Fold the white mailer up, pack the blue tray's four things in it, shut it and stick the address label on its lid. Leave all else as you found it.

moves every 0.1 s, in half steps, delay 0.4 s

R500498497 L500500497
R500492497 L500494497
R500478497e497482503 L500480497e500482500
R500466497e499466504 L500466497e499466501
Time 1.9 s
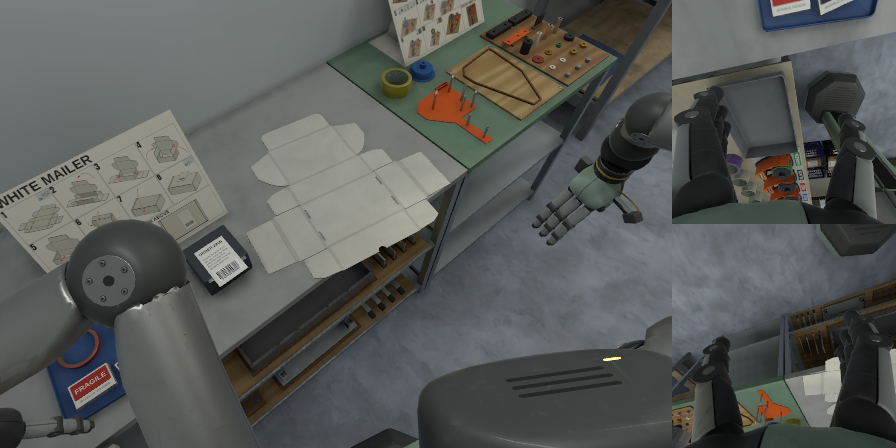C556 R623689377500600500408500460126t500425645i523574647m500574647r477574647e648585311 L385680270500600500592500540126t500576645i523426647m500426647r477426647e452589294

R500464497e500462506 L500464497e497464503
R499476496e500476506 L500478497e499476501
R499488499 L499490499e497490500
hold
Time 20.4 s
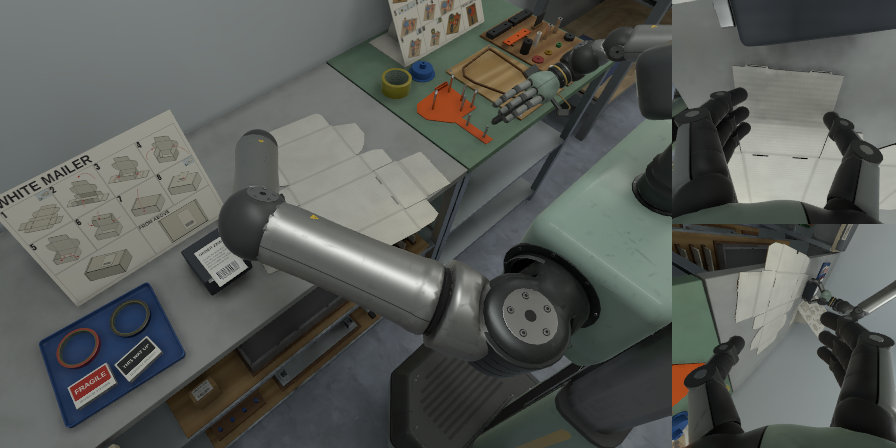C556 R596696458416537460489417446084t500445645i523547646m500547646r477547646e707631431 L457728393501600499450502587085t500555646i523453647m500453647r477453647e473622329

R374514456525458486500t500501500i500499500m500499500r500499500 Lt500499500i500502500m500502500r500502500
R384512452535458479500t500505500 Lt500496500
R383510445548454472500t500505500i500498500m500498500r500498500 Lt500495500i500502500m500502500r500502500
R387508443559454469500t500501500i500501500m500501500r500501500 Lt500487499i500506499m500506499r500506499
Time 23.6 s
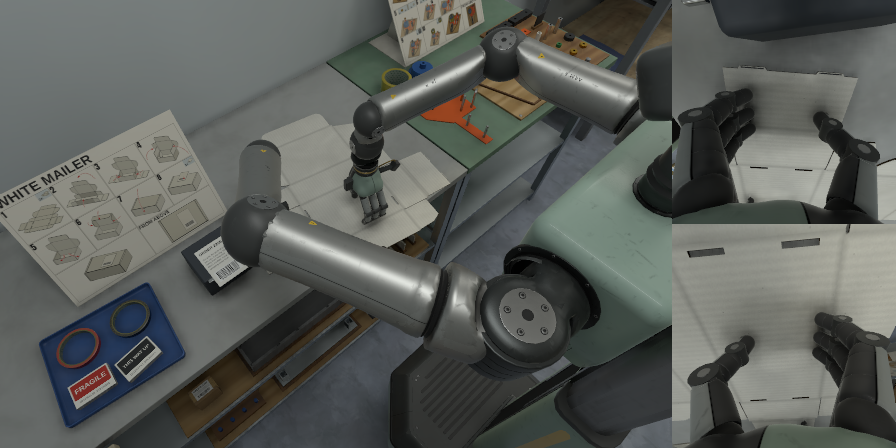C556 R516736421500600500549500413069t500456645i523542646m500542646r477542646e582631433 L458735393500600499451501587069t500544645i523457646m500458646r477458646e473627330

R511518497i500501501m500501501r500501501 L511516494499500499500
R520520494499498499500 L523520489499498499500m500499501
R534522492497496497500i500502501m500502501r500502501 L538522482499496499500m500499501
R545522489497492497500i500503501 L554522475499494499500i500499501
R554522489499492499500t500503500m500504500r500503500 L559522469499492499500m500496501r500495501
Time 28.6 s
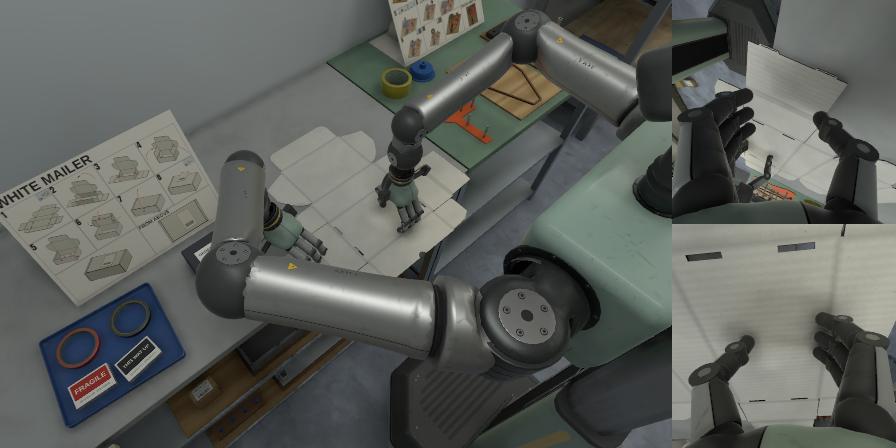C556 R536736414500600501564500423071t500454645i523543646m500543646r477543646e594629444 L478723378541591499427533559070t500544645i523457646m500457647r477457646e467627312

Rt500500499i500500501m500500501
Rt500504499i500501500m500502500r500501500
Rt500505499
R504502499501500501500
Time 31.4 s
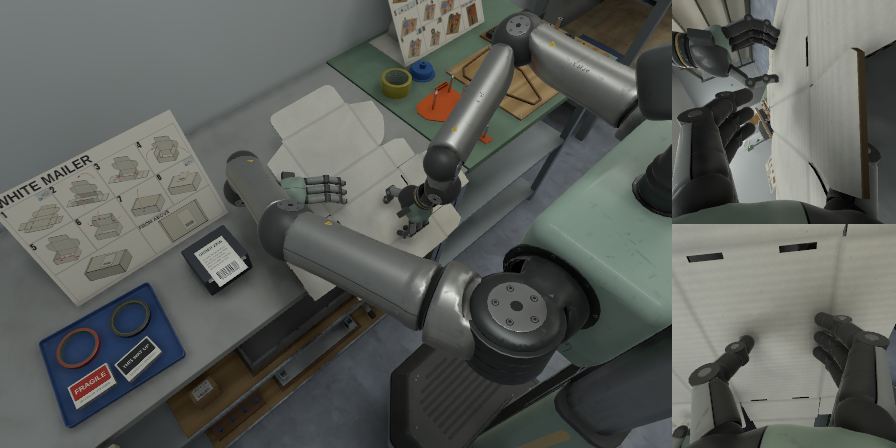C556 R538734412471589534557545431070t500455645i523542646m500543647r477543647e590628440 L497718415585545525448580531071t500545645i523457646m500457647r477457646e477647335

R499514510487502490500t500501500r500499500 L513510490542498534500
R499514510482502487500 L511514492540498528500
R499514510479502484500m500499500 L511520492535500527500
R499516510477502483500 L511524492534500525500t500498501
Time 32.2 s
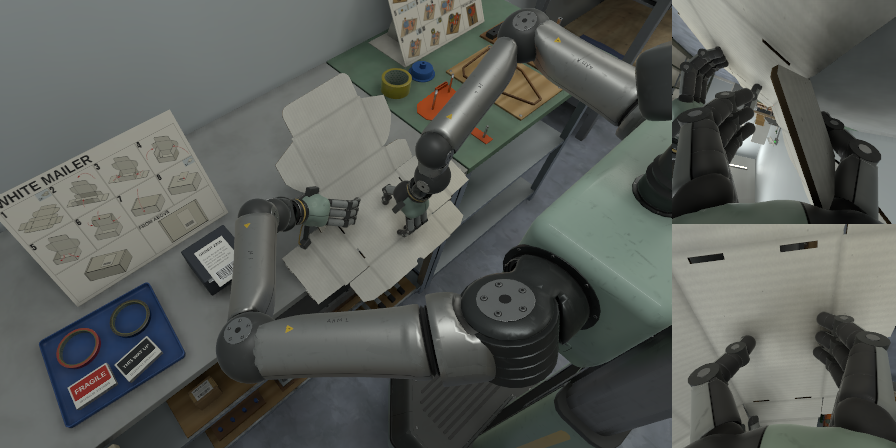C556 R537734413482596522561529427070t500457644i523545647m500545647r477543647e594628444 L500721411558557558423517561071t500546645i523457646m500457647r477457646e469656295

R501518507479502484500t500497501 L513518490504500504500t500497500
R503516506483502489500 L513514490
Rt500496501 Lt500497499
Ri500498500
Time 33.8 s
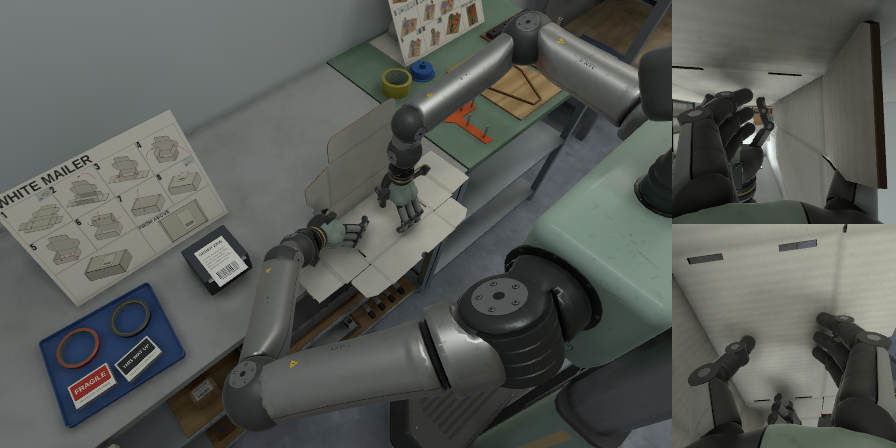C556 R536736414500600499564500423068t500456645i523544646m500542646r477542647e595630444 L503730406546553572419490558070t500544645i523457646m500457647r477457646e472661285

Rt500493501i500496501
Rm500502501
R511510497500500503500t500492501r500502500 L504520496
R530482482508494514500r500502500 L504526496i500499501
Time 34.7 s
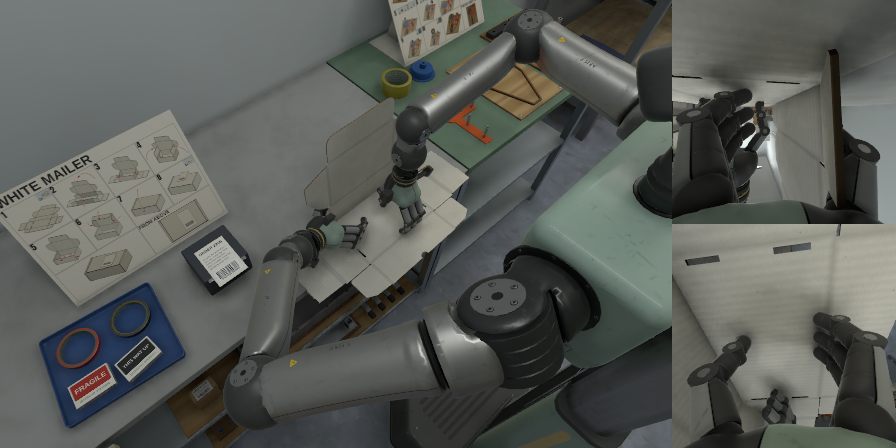C556 R540733411493600504566508425077t500450646i523540647m500544647r477544646e600627447 L503731407547552571419492559069t500544645i523456646m500457647r477457646e472661285

R550528451511498523500i500501500 Li500499502
R528544472508498520500t500501500 L507528496
R506544497506498514500
R487528518504498510500
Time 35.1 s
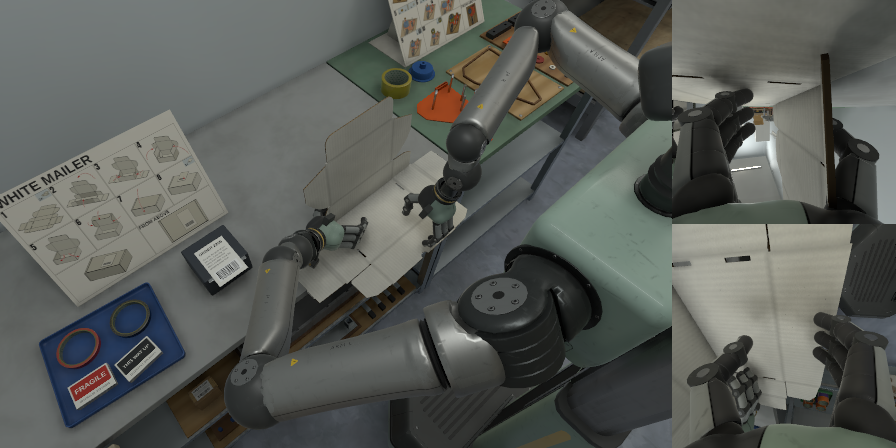C556 R553729397473595513564528429072t500454645i523542646m500543646r477543647e599627447 L503731406547552571419493559070t500545645i523458646m500457647r477457646e472661285

R477500531e527492518
R472472534 Li500499502
R472456531497500497500
R473448530496500496500
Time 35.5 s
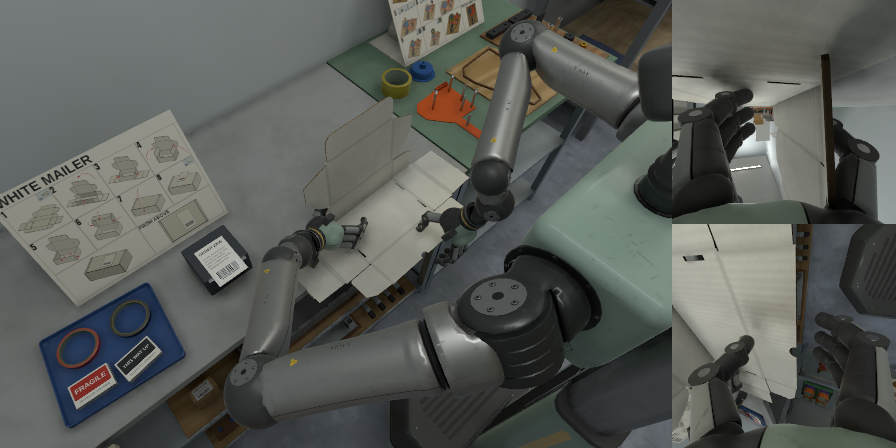C556 R557737393461590518561540432071t500455645i523543646m500543646r477543646e598637446 L503731406547552571419493559070t500545645i523457646m500457647r477457646e472661285

R473444532493500496500m500497501r500495500
R472450534493500496500r500494500 Li500498502
R463458540493500496500m500495501
R458470545494500494500m500495500r500492500
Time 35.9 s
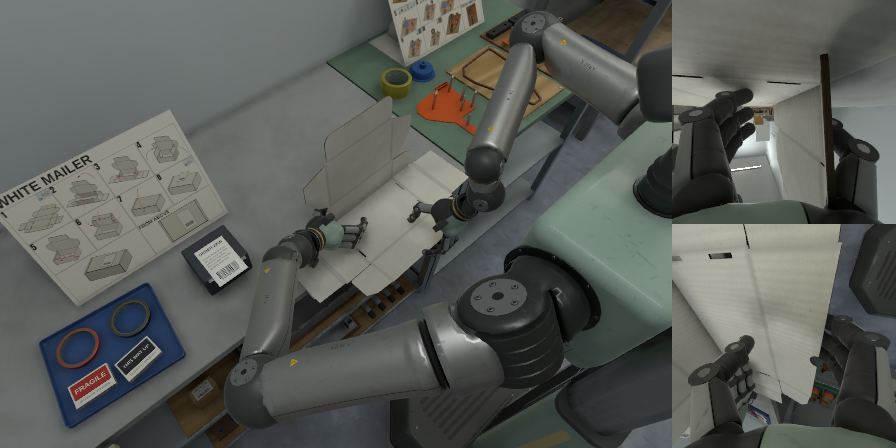C556 R552731399461590518562540432073t500455645i523543646m500546646r477547646e603629449 L503731406547552571419493559070t500545645i523458647m500457647r477457646e472662285

R456486549494500494500i500498500m500495500r500492500e517486506 Li500497501
R455500551493502496500m500494500r500492500e508496503
R456512552493502496500i500497500 Li500496501
R470504541493500496500
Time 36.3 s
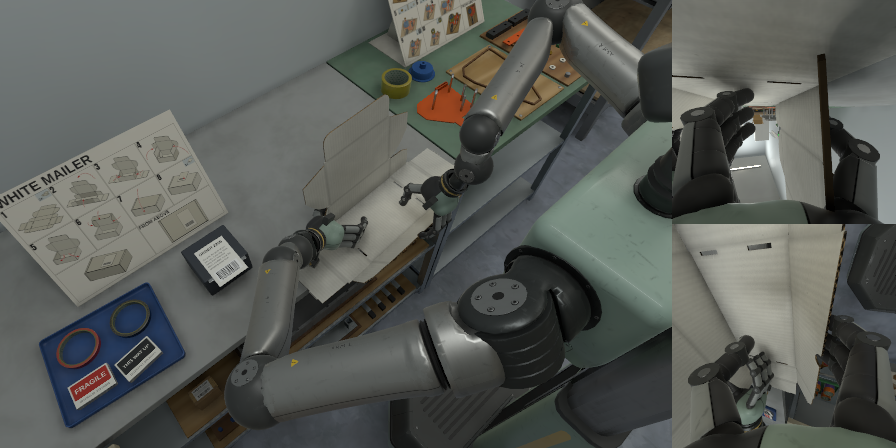C556 R545722407465593513563534430072t500455645i523545646m500545647r477547646e610622451 L503731406547552571419493558071t500545645i523458647m500457647r477457646e472662285

R501462518493498499500i500497501 Li500496501
R531432514492498506500i500496501
R555442533486498508500i500496500r500500501
R565470557482496510500m500500499r500503500
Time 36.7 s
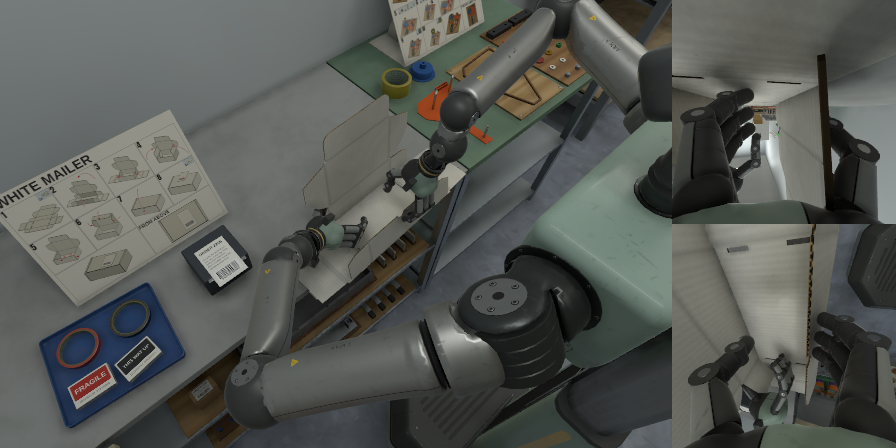C556 R536722416469595508564527428070t500455645i523545646m500543647r477540646e612622452 L503731407547552572419493558071t500545645i523458647m500457647r477457646e472662285

R566492572480496511500i500498500m500502500r500504500e646516516 Li500496501
R566504578479496510500i500501500m500503500 Lt500498499
R562506576479496510500
R562508579479496513500
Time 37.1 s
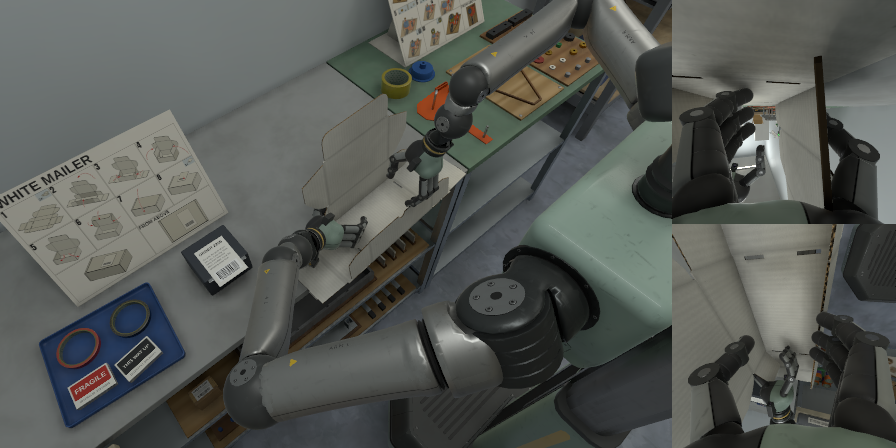C556 R544711422466594499565523427067t500455645i523542647m500540647r477539647e634619457 L503731407547552572419493558071t500545645i523458647m500457647r477457646e472662285

R561508578479496513500i500501500 Lt500498500
R554516579476496513500 Li500495501
R528536576467496518500
R496556566460496520500
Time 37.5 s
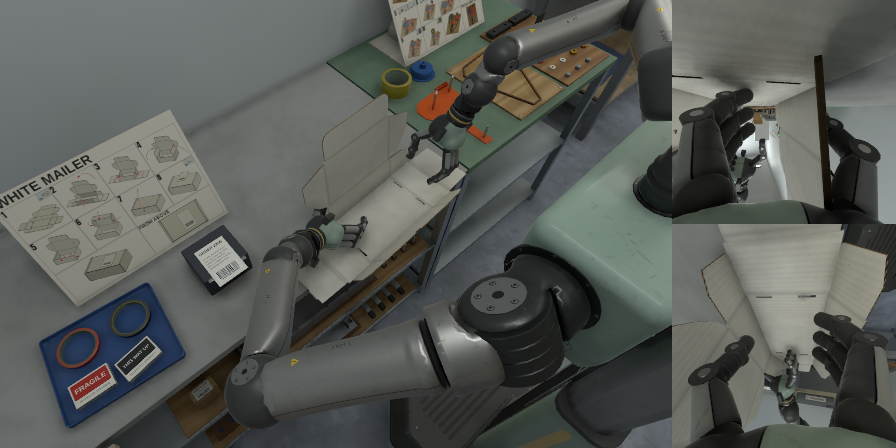C556 R558712439459590484565517426069t500455645i523542647m500542647r477542647e661624456 L503731407547552571419493558070t500545644i523458647m500457647r477457646e472662285

R467570549459496521500
R456562530467498518500
R475534511484500510500 Lt500498501
Lt500498501i500495501
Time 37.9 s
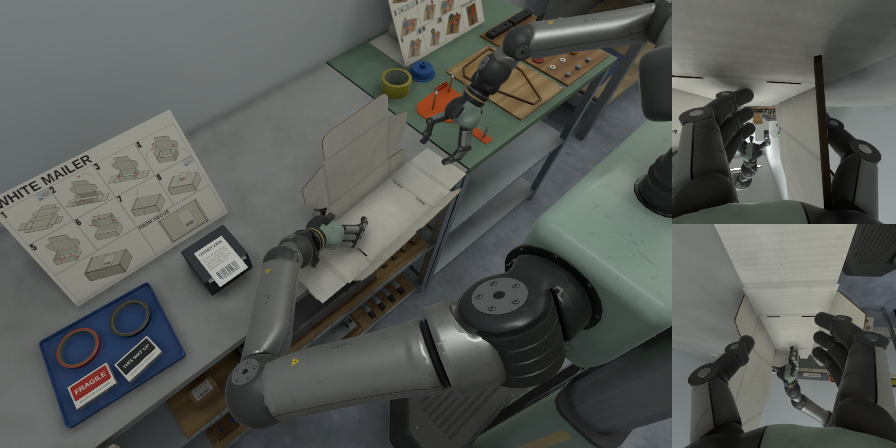C556 R566718455450578464566508425070t500455645i523543647m500543647r477542647e667632455 L503731407547552571419493558070t500545644i523458646m500457647r477457646e472662285

hold
hold
hold
hold
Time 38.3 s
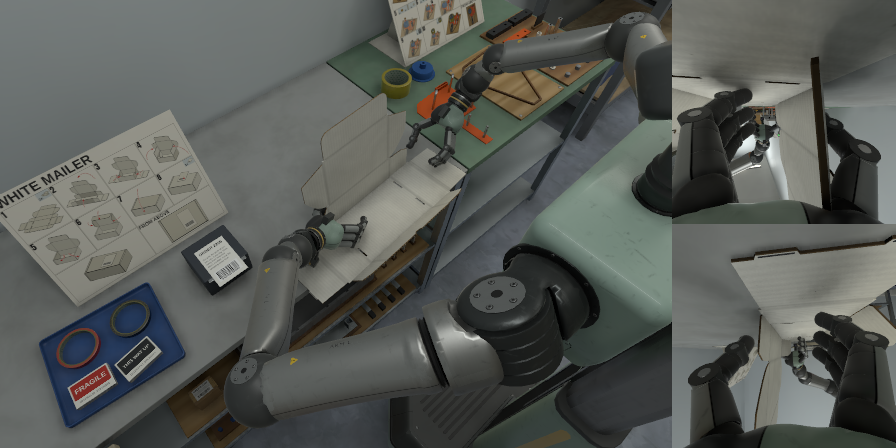C556 R560728461443564449567500426070t500455645i523543647m500542647r477542647e658640457 L503731407547552571419493558070t500544645i523456646m500457647r477457646e472662285

R496500499
R494500500
L507528490
Lt500498500i500495502
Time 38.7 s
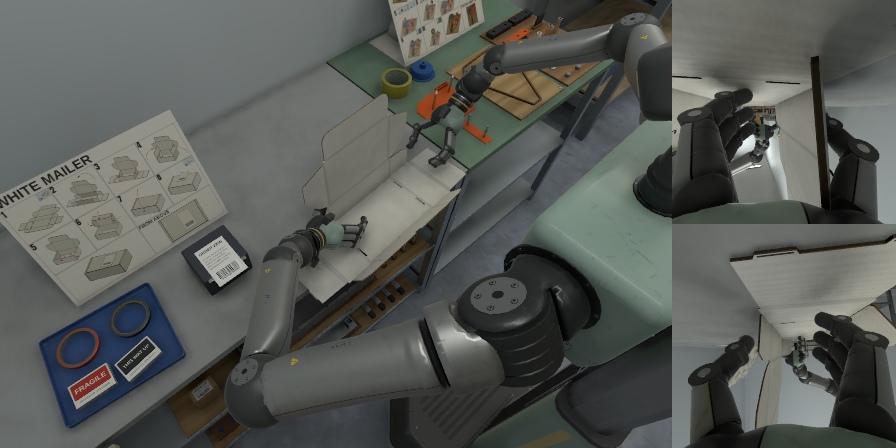C556 R560728460443564449567501426070t500455645i523543647m500542647r477542647e658640457 L503731407547552572419493558070t500545645i523457646m500457647r477457646e472662285

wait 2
R504502504504498490500e480482506 L507522490
R508506514514496472500 L506514492
R510506521521496462500 L506510492
R511508520524494459500 L506510492
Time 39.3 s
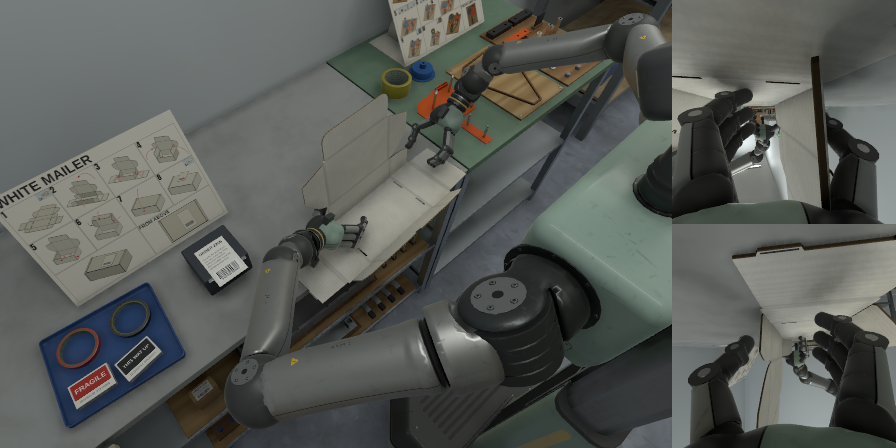C556 R559728461443564449567501426070t500455645i523543647m500542647r477542647e657640457 L503731407547552572419493558070t500545645i523457647m500457647r477457646e472662285

R516510518524494459500
R516514518524494459500 Lt500498499i500497500
R513522513518494470500
R508530503510496484500 Lt500499499
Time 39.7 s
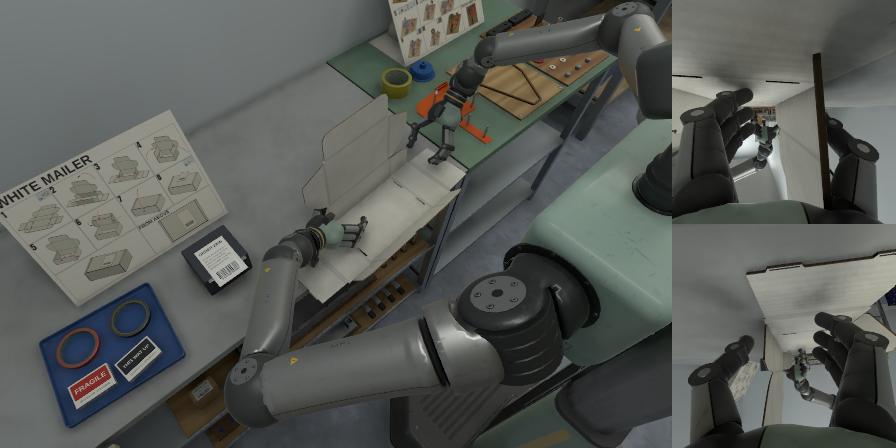C556 R561730464459580456568495427070t500455645i523543647m500543647r477542647e647631458 L503731407547553571419493558070t500544645i523456648m500457647r477457646e472661285

R514526489503500494500 Li500499499
R521512479
R525510475 Li500500499
R523508477i500504501 L506510492
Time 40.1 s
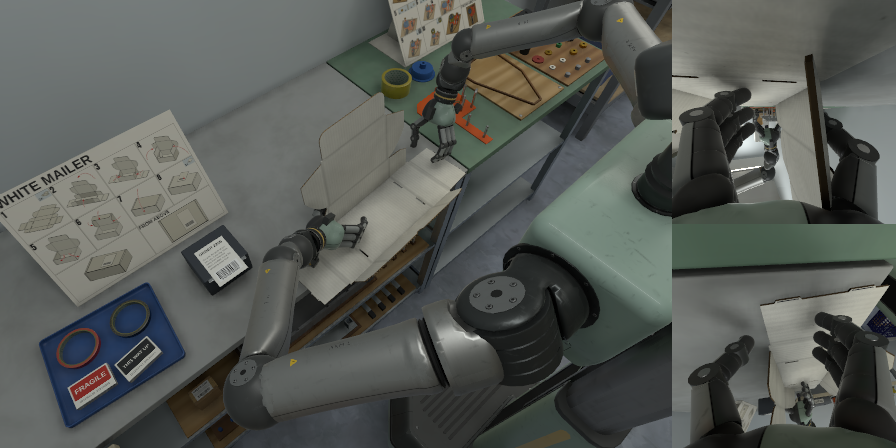C556 R564734468482593467569489429070t500455645i523543647m500543647r477542647e635628458 L503731406546552572419492558069t500544645i523454647m500457647r477457646e472661284

R520508480t500501500 L506510492t500500501i500501500
R517508483i500506501 L507510490i500502501
R506490489494500508500t500502500
R490462496487502518500i500507501 Li500502501
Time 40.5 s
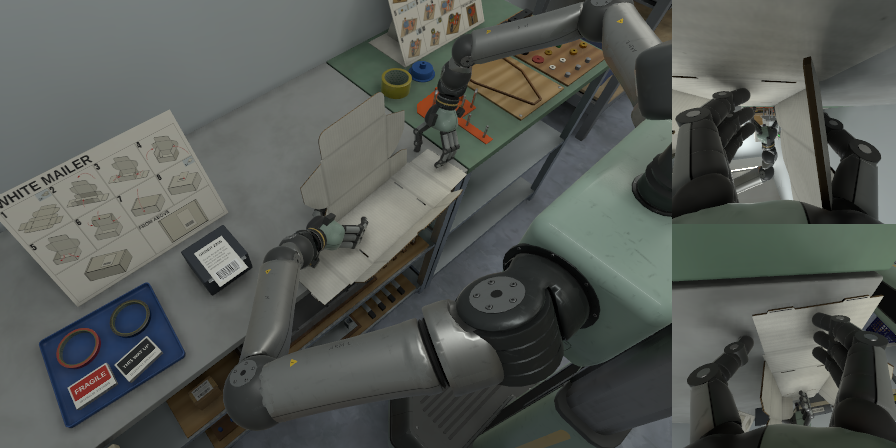C556 R567735465483593469569488429070t500454645i523538646m500543647r477542647e640628458 L503731406546552572419492558070t500544644i523454646m500457647r477457646e472661284

R475454500480502531500t500501500i500502500 L504516493i500503500
R467474499476502541500i500499500 L504526493
R467494496473504547500i500498500 L503530494t500498500
R466498497472504548500 L503530494i500503501
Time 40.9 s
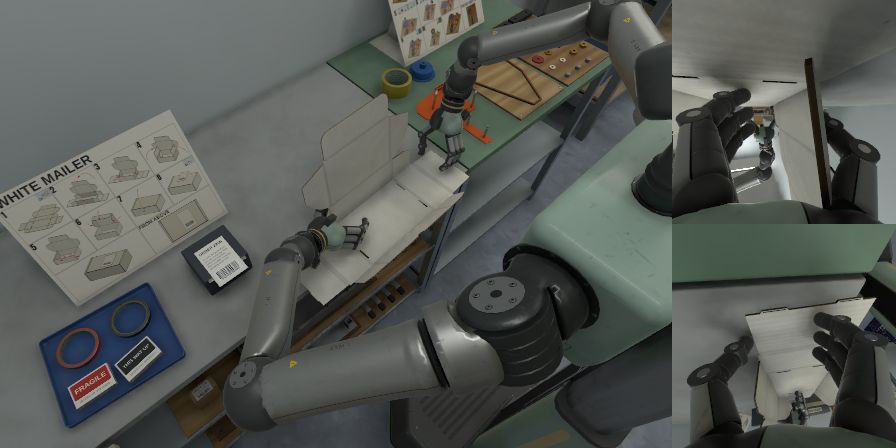C556 R569733462480592466569489429070t500455645i523544647m500543647r477542647e645628458 L504731406546552571419492558071t500545645i523455647m500457647r477457646e472661284

R475500500479502535500
R489500500489502517500 Lt500498500i500504502
hold
hold
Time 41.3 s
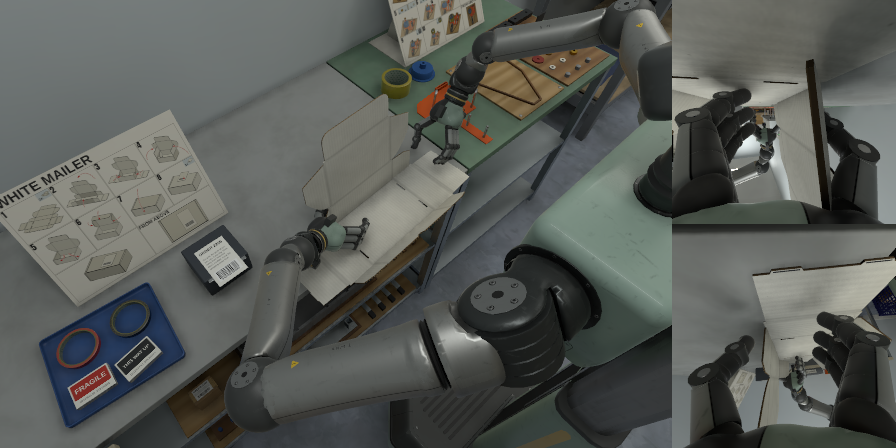C556 R561728461454574451570497429069t500456645i523544647m500543647r477542647e653637458 L504731406547552572419492558071t500545645i523455645m500457647r477457646e472662284

Li500505502
Lt500498500
Li500505502
R501500499
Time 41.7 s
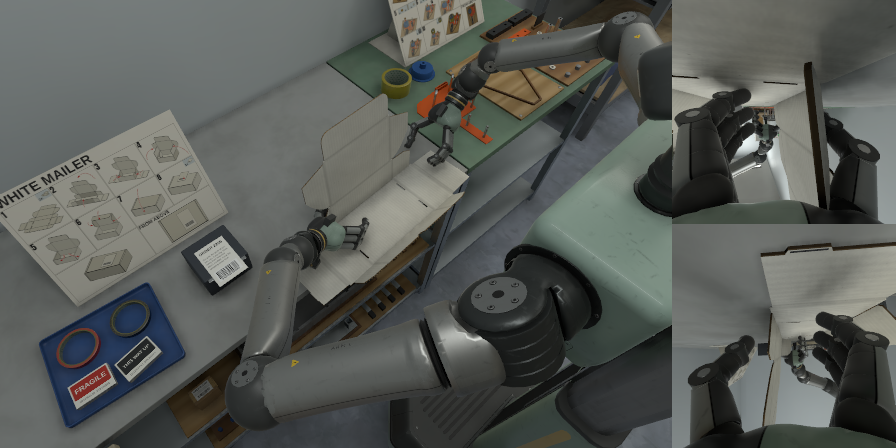C556 R559728461445564446570500428069t500456645i523544647m500543647r477542647e654640457 L504731406547552571419493559070t500545645i523456646m500457647r477457646e472662285

hold
Li500505502
R500500500 Li500506502
hold
R496500496 L504530493504498507500
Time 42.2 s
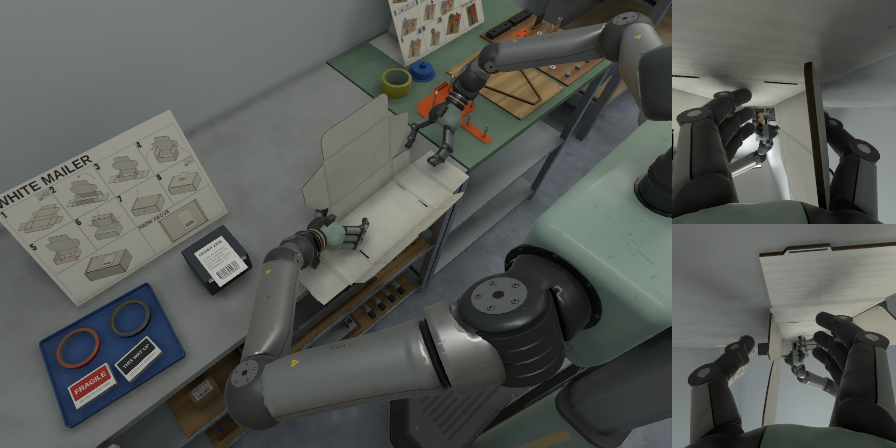C556 R559728461445564447569500428069t500456645i523544647m500543647r477542647e654640457 L504731406548552571419494559070t500545645i523456646m500457647r477457646e472662285

R480504477 L506528492510498513500
R468508459503500500500 L506528489514498517500
R476508450504494499500e487496501 L504530490511498514500
R497506452504488496500 Li500506502
R520506455507478493500
R533506453510470490500
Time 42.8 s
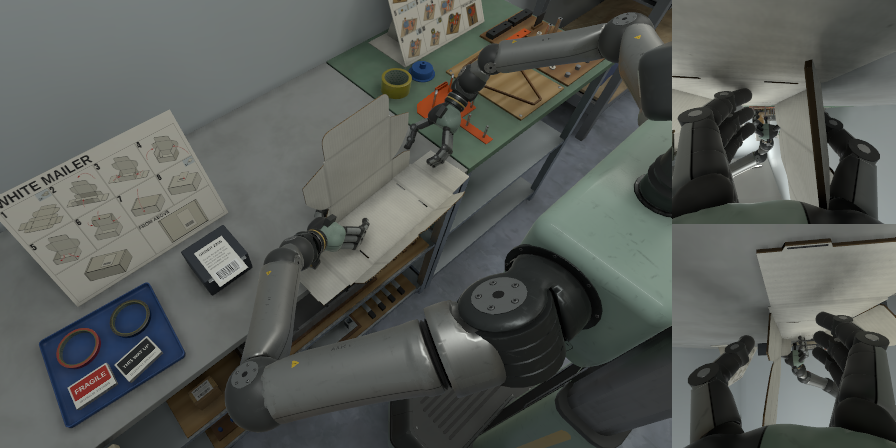C556 R556729458445564447570500428069t500456645i523544647m500543647r477542647e653641457 L504731405546551572420489559070t500545645i523456647m500457647r477457646e472662283

R523502449513462490500
R509502443511460492500
R485500442506474494500
R468498445501494499500
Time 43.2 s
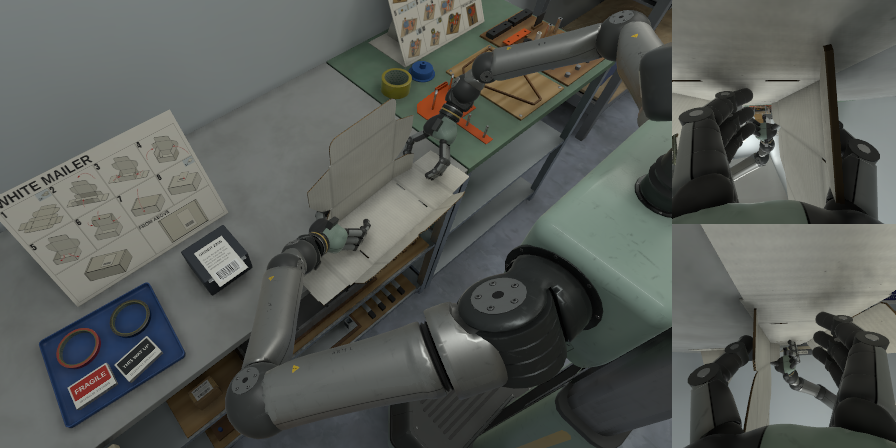C556 R558730448454569444578501437070t500455645i523544647m500543647r477542647e650637458 L505730405546550574420487558070t500545645i523457647m500457647r477457646e472662282

R458498452499520501500
R452496460496544504500 Li500504501
R448496470493556504500
R446494480496558504500t500500501
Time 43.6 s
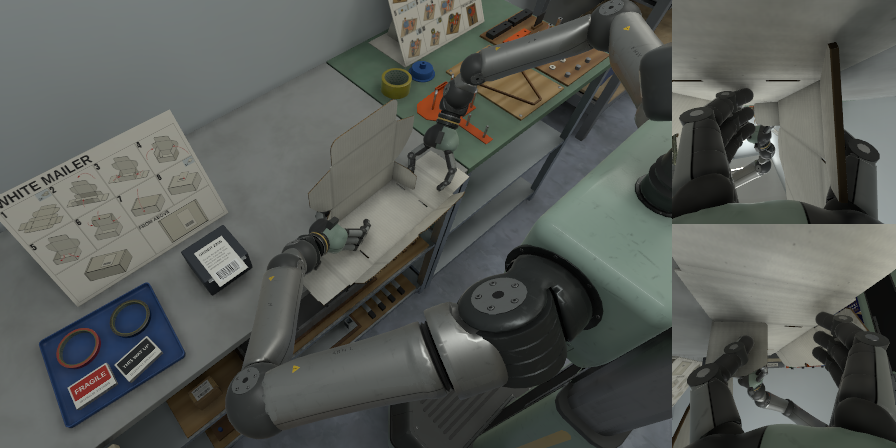C556 R558730435470574440590500456070t500455645i523544647m500543647r477542647e642634458 L504730405546550574420487558070t500545645i523457647m500457647r477457646e472662282

R441496486496560504500e523528494
R453496496497552506500
R501500521499522501500t500499500
R548500545503492497500t500498500
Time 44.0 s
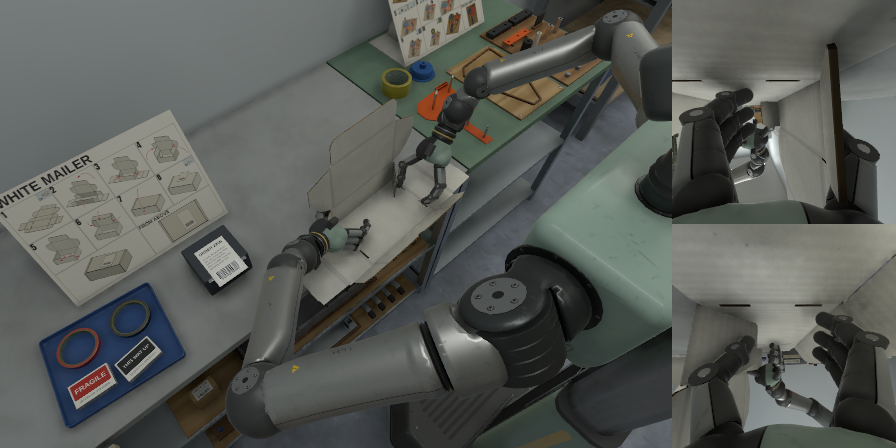C556 R547730428450572451570500429068t500456645i523544647m500543647r477542647e651642457 L505730405545550574420487558070t500545645i523457646m500457647r477457646e472662282

R568502557504480496500
R572502558506478494500
R572502555507480493500
R569500552513482493500e525470497
